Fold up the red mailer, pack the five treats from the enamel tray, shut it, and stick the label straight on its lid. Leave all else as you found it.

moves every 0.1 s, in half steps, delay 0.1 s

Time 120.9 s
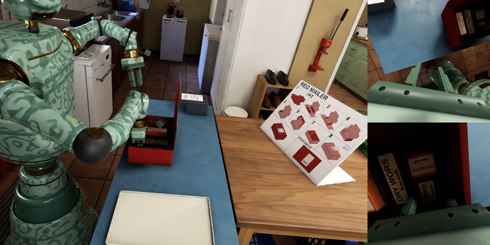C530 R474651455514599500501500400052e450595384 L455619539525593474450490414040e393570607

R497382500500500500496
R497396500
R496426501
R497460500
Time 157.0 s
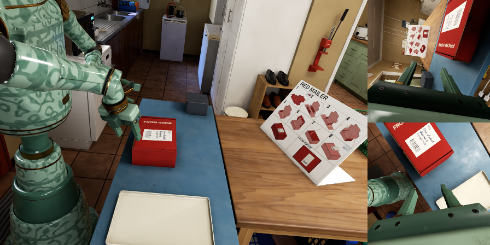C530 R465615421523593528591489461059e417536347 L459615508596523486476597499060e389596586

hold
hold
R500500500
hold
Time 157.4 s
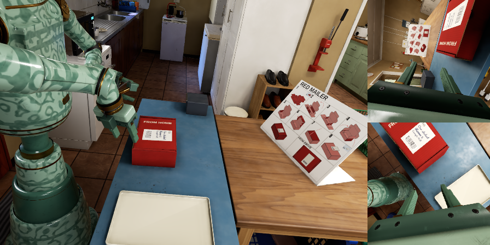C530 R465614419524593527590488459059e416536346 L459615508596523486476597498060e389596586

hold
hold
hold
hold
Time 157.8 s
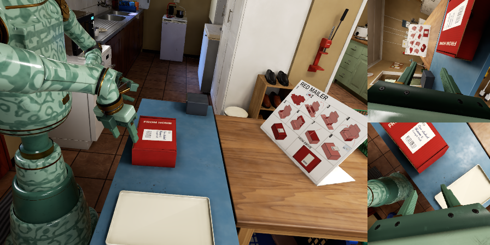C530 R464614419524593527590488459059e416536346 L459615508596523486476597499060e389596586

hold
hold
hold
hold
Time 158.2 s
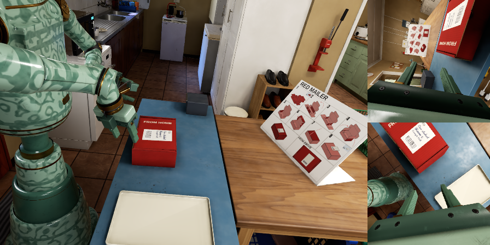C530 R464614419524593527590488459059e416536346 L459615508596523486476597499060e389596586

done
